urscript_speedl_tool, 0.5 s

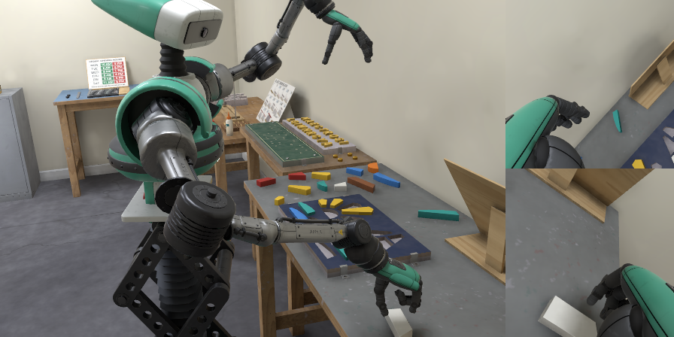R 277 629 896, 3 100 1, 100 -3 6, 28, tips 15 17 124, 15 76 125, 7 43 74, -9 40 66, -21 39 59. L 251 164 1391, 0 100 0, -100 0 2, 96, tips 15 12 123, 21 -106 124, 4 -106 125, -13 -107 122, -28 -104 102. Base. Camera 1522, -2 32 95, 100 5 0

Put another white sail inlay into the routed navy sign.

speedl(in_tool([0.001, 0.000, 0.034, 0.00, 0.00, 0.00]), a=5) # right
rq_move(192) # right
set_thumb([0.000, 0.006, 0.000]) # right
set_index([0.000, -0.006, 0.000]) # right
set_middle([0.000, 0.000, 0.000]) # right
set_ring([0.000, 0.000, 0.000]) # right
set_little([0.000, 0.000, 0.000]) # right
speedl(in_tool([0.000, 0.000, 0.000, 0.00, 0.00, 0.00]), a=5) # left
rq_move(0) # left
set_thumb([0.000, 0.000, 0.000]) # left
set_index([0.000, 0.000, 0.000]) # left
set_middle([0.000, 0.000, 0.000]) # left
set_ring([0.000, 0.000, 0.000]) # left
set_little([0.000, 0.000, 0.000]) # left
set_base([0.000, 0.000, 0.000])
